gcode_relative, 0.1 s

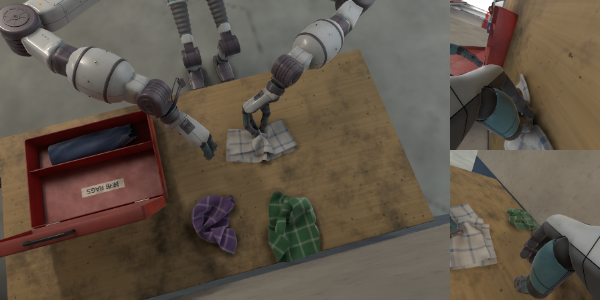R 798 -188 933, 16 8 -98, 85 49 18, 36, tips 21 30 153, 30 86 154, 6 86 155. L 761 27 827, 59 -7 -81, 11 99 -1, 0, tips 20 -44 153, 30 -63 155, 6 -64 155. Base. Camera 1165 -187 2020, -29 6 -96, 30 95 -4

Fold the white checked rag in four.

T2 G91 G1 X0.0 Y0.0 Z0.0 A0.0 B0.0 C0.0 S0.6
T2 M100 (thumb) -1.5 15.4 5.5
T2 M100 (index) 0.4 -15.1 4.6
T2 M100 (middle) -0.4 -11.1 3.1
